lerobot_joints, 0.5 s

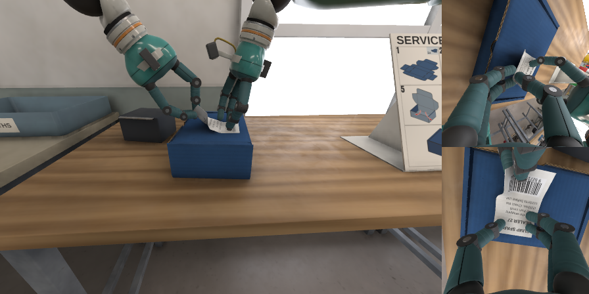R joints 97 44 -65 84 91 -78 49, 557 -24 95, 1 30 -95, 98 16 7, 33, tips 0 -26 146, 12 25 147, -12 25 147. L joints 116 63 -102 102 -68 32 -18, 552 53 115, 20 -56 -80, 29 -75 59, 0, tips 0 7 144, 12 -7 146, -12 -5 145. Torso joints 418. Base. Head -1 26. Camera 192 -2 201, 90 -1 -44, -2 -100 0
{"right_j1.pos": 97.0, "right_j2.pos": 43.7, "right_j3.pos": -65.0, "right_j4.pos": 83.6, "right_j5.pos": 91.3, "right_j6.pos": -77.5, "right_j7.pos": 49.2, "right_grip.pos": 27, "right_thumb_x.pos": 0.0, "right_thumb_y.pos": -25.5, "right_thumb_z.pos": 145.6, "right_index_x.pos": 11.5, "right_index_y.pos": 25.1, "right_index_z.pos": 146.8, "right_middle_x.pos": -11.5, "right_middle_y.pos": 24.9, "right_middle_z.pos": 146.8, "left_j1.pos": 116.3, "left_j2.pos": 63.4, "left_j3.pos": -102.1, "left_j4.pos": 102.1, "left_j5.pos": -67.8, "left_j6.pos": 31.8, "left_j7.pos": -18.1, "left_grip.pos": 0, "left_thumb_x.pos": 0.0, "left_thumb_y.pos": 7.3, "left_thumb_z.pos": 143.9, "left_index_x.pos": 11.5, "left_index_y.pos": -6.9, "left_index_z.pos": 145.8, "left_middle_x.pos": -11.5, "left_middle_y.pos": -5.4, "left_middle_z.pos": 144.8, "t1.pos": 418.2, "forward.pos": 0.0, "left.pos": 0.0, "turn_left.pos": 0.0, "pan.pos": -0.9, "tilt.pos": 25.9}

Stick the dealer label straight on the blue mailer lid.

{"right_j1.pos": 96.4, "right_j2.pos": 43.5, "right_j3.pos": -65.5, "right_j4.pos": 83.7, "right_j5.pos": 90.4, "right_j6.pos": -76.6, "right_j7.pos": 49.3, "right_grip.pos": 29, "right_thumb_x.pos": 0.0, "right_thumb_y.pos": -28.5, "right_thumb_z.pos": 146.6, "right_index_x.pos": 11.5, "right_index_y.pos": 24.6, "right_index_z.pos": 146.3, "right_middle_x.pos": -11.5, "right_middle_y.pos": 24.9, "right_middle_z.pos": 146.2, "left_j1.pos": 116.6, "left_j2.pos": 63.0, "left_j3.pos": -101.7, "left_j4.pos": 101.5, "left_j5.pos": -67.6, "left_j6.pos": 32.3, "left_j7.pos": -18.2, "left_grip.pos": 15, "left_thumb_x.pos": 0.0, "left_thumb_y.pos": 17.6, "left_thumb_z.pos": 145.2, "left_index_x.pos": 11.5, "left_index_y.pos": -16.2, "left_index_z.pos": 146.8, "left_middle_x.pos": -11.5, "left_middle_y.pos": -22.5, "left_middle_z.pos": 147.3, "t1.pos": 417.7, "forward.pos": 0.1, "left.pos": 0.0, "turn_left.pos": 0.0, "pan.pos": -0.9, "tilt.pos": 25.9}
